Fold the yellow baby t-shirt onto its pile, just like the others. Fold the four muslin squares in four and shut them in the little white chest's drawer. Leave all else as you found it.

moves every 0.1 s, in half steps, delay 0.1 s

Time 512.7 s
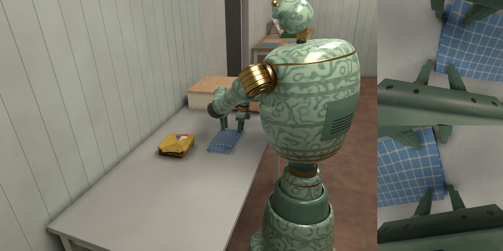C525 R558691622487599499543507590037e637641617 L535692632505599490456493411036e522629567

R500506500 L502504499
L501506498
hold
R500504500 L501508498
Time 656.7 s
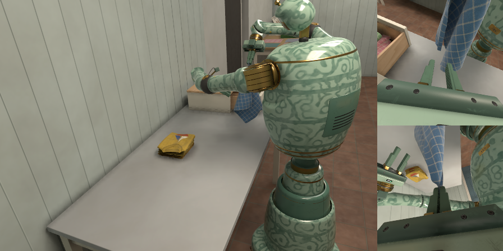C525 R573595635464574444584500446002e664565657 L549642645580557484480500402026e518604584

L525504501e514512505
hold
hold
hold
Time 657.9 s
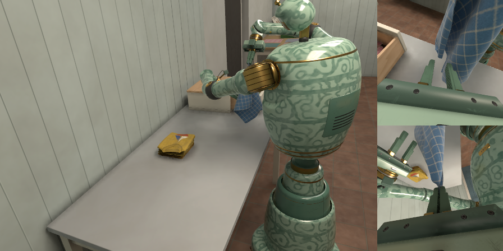C525 R573596635464574444584500446002e664565657 L560649644579558481477499403026e521612582

L533522493501500498500
L528518495
L515510496
L508502498
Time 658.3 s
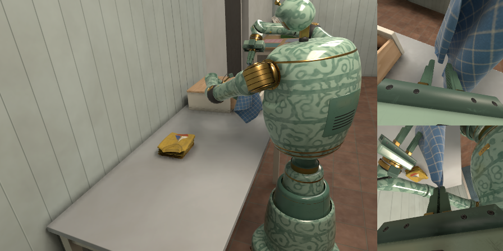C525 R573596635464574444584500446002e664565657 L566653643580557481477500403026e523616581

hold
hold
hold
hold
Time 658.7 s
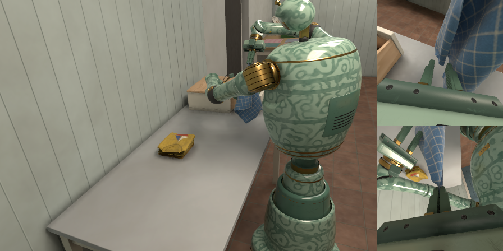C525 R573595635464574444584500446002e664565657 L566653643580557482477500403026e523616581

hold
hold
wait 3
L507504496
L515512494
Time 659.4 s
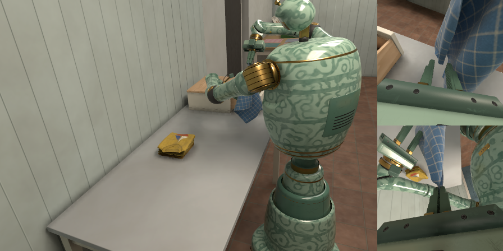C525 R573595635464574444584500446002e664565657 L567654643580557481477500403026e523616581

L521516494
L524516496
L523516494
L523516494
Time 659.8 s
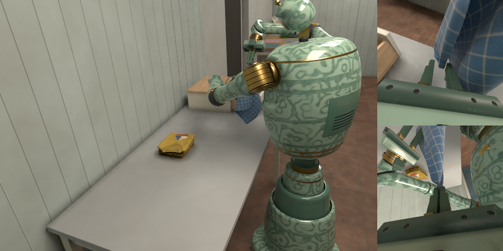C525 R573596635464574444584500446002e664565657 L571657642580557481477500403026e525619580

L522512496
L520512497
L512506497
hold
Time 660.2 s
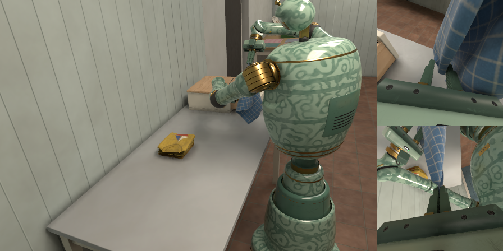C525 R573595635464574444584500446002e664565657 L575659641580557481477500403026e526621579

hold
L500500500
hold
hold
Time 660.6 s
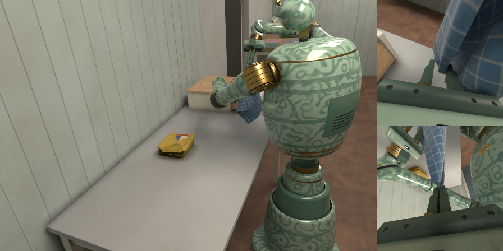C525 R573595635464574444584500446002e664565657 L575660641580557481477500403026e526621579

hold
hold
hold
hold
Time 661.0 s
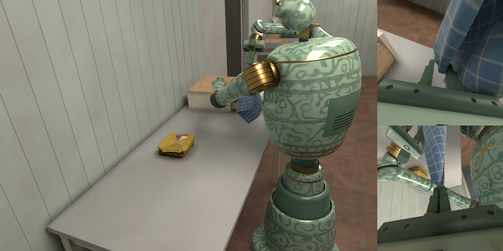C525 R573595635464574444584500446002e664565657 L575660641580557481477500403026e526621579

hold
hold
hold
hold
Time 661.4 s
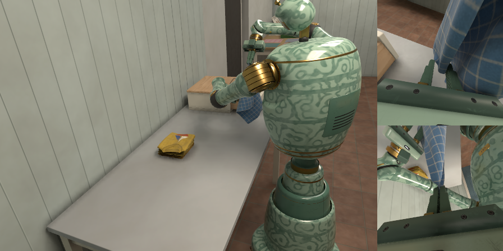C525 R573595635464574444584500446002e664565657 L575660641580557481477500403026e526621579

hold
hold
hold
hold
L499498498500498500497
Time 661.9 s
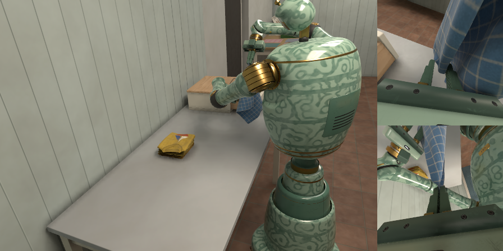C525 R573595635464574444584500446002e664565657 L575659641580557482477500403024e526621579

L500498500500490500500
L500498500500480500497
L501500502500474500500
L501498502500472500497
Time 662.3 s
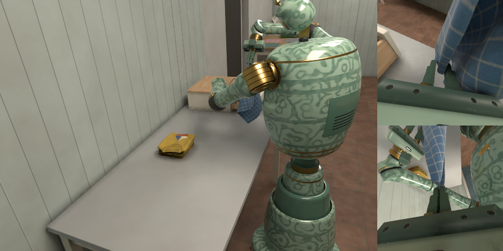C525 R573595635464574444584500446002e664565657 L575659641581557491489500401020e522625574

L503498503500472500500
L501498504502472499497
L501498502501474498500
L499500502499476498496
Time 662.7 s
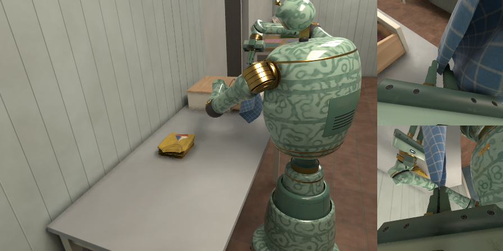C525 R573595635464574444584500446002e664565657 L575659642582557510512500401010e519630567

L501498502500480500500
L501498502500484500495
L502500499500490500495
L500500500500494500500
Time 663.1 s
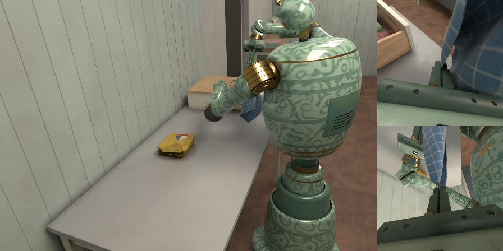C525 R573595635464574444584500446002e664565657 L575659643580557518522500402002e517632563

hold
hold
hold
hold
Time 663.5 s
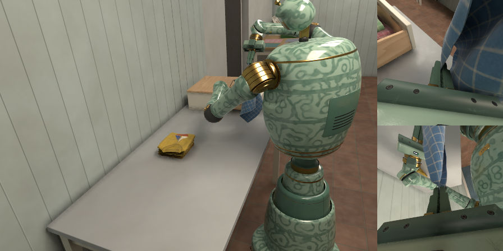C525 R573595635464574444584500446002e664565657 L575659643580557518522500403002e517632562

hold
hold
hold
hold
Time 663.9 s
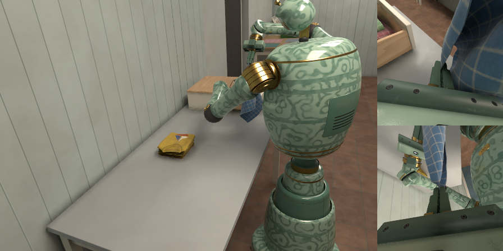C525 R573595635464574444584500446002e664565657 L575659643580557518522500403002e517632562

hold
hold
hold
hold
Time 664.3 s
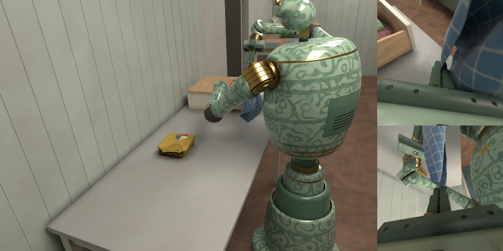C525 R573595635464574444584500446002e664565657 L575659643580557518522500403002e517632562

hold
hold
hold
hold
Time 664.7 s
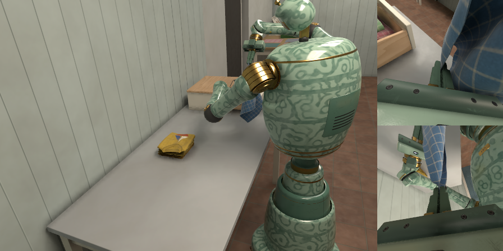C525 R573595635464574444584500446002e664565657 L575659643580557518522500403002e517632562

hold
hold
hold
R501500498506498498500 L499496498
R503500495511494495500 L497494497
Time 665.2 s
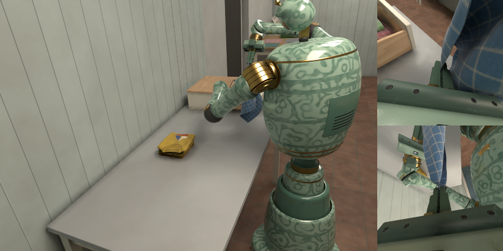C525 R573596635465576445585500447002e663564657 L575659643580557518522500403002e517632562

R504500493512492492500 L495494495500502500500
R504500493514492492500 L495494497
R504500493514490492500 L497492497501502502500
R506500492514490492500 L497492497
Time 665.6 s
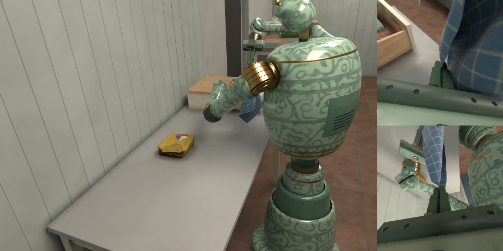C525 R574596633474583451588500453002e660560656 L574658642580558517521500402002e516631562

R506500492517490493500 L495492497499502502500
R506502492517490493500 L495492497
R506500492517488493500 L495492497
R508500492517486493500 L493492496501502502500
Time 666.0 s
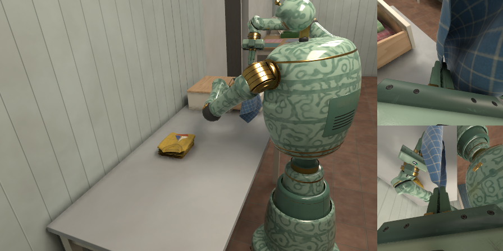C525 R575596632481589458591501459002e657556654 L573657642579559516520500402002e515630562

R509498489517484493500 L493490496
R512500491517484493500 L493490496499502502500
R512500491517482493500 L493490496499500504500
R512500492517482495500 L492490494499500504500
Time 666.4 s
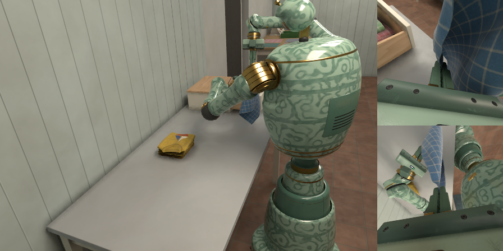C525 R577596630491595469596500472002e654552652 L571655641578561516520500402002e513628563

R512500492517480495500 L492488494499500504500
R514500492517480495500 L488488493499500504500
R516500491518480497500 L487488491499500504500
R517500493516478498500 L487488491499500504500
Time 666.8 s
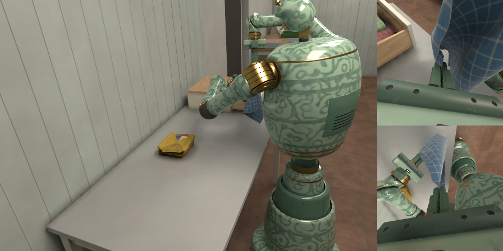C525 R580596629496598479599501484002e653549651 L569653640576563515519500402002e511627562

R519498495514476498500 L487488491500500506500
R519500495514476498500 L486488487498500507500
R520502497515474500500 L486488485498502507500
R520502497513474501500 L485488483498502507500
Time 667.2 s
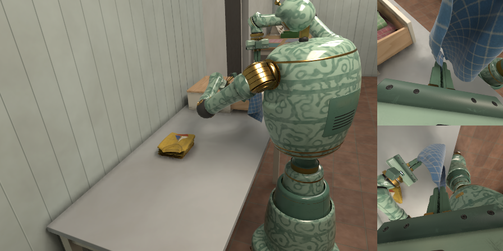C525 R583597628500599490600500502002e654547650 L566650638573567514519500402002e508624561

R520500499511472501500 L485486483498500509500
R520500499509470502500 L485486483498498509500
R520502499506470500500 L485486483498498509500
R520504499506470500500 L487486483498498509500
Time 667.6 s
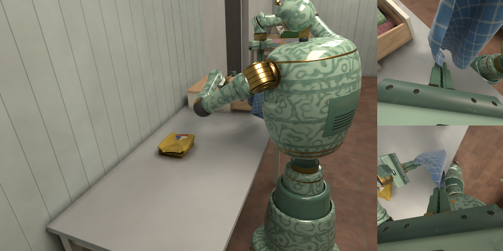C525 R588597628501600496597500523002e656548651 L562647634569571514520500402002e504621559

R518504499507470502500 L487486483498498509500
R518504499507470502500e513520511 L488486480496496509500
R517504502505470503500 L488486480497496511500
R518506504504470501500 L488486480497496511500
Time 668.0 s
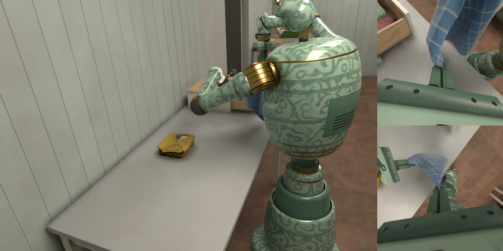C525 R591598628499600501590501544002e659552653 L559644631563576515523500403002e500618556

R516506504504468501500 L488486480497496511500
R515506502502470501500 L488486480496494509500
R510502499502482501500
R504500499 L499496496501500502500
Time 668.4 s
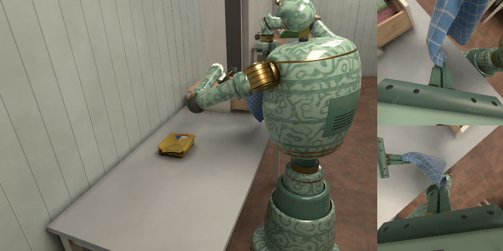C525 R594599628498600503579500561002e662555654 L557642627558580515526500403002e498614555

hold
hold
hold
hold
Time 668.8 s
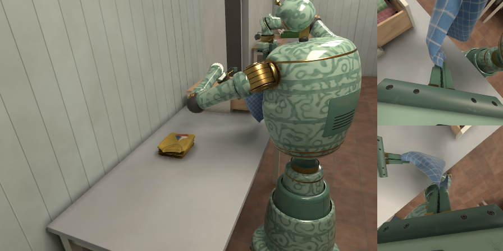C525 R594599629498600503579500561002e662554654 L557642627557580515525500403002e498614555

hold
hold
R506502500500486500500 L497494490497496505500
R513506503501472502500 L493488481496494509500
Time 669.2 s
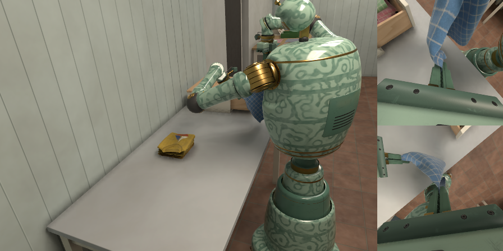C525 R595600629498600503575500566002e662555654 L557641626555582515527500404002e497614555

R516508504501468502500 L490484478497494513500
R516508504501468502500 L490484478495494514500
R513508503501468502500 L492482477495494512500
R513510503500470500500e510530508 L492482477495494512500
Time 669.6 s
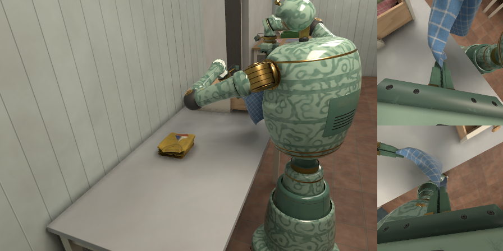C525 R598602630495600502558501582002e666560656 L555637622547587515532500405002e494609553

R513510503502470499500 L494484477495494514500
R513510503502470499500 L496484478495494514500
R513510503500470500500 L494482479495494512500
R511510501499470498500 L494482479493494512500
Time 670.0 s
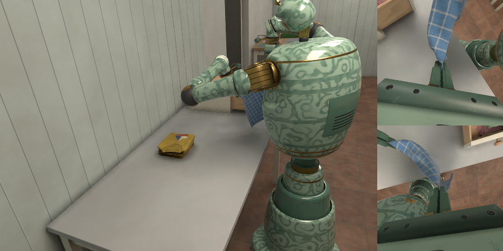C525 R600604630495600502541500591002e668565657 L554634618539591515535500406002e492603553

R511512501499470498500 L496482478493494514500
R511512501499472498500 L496482478493494514500
R511512501500472500500 L496482478495494514500
R509510502500472500500 L499482480495496512500
